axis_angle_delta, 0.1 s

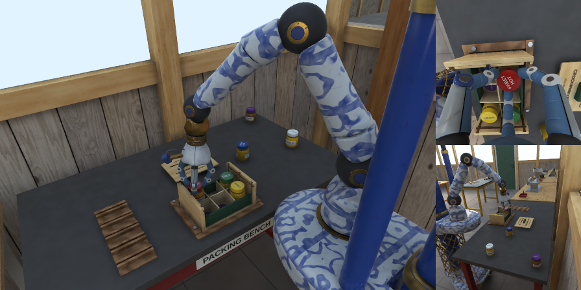R 407 265 94, 0 12 -99, 83 -55 -7, 38, tips 0 -26 146, 24 13 146, -24 14 146. Base. Camera -235 567 660, 73 -45 -52, -54 -84 -5

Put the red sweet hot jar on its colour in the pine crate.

position: 0.0 -0.1 -1.3; gripper: 2.3; thumb: 0.0 1.2 -0.5; index: -1.5 -1.0 -0.7; middle: 1.5 -1.0 -0.7
base: 0.0 0.0 0.0
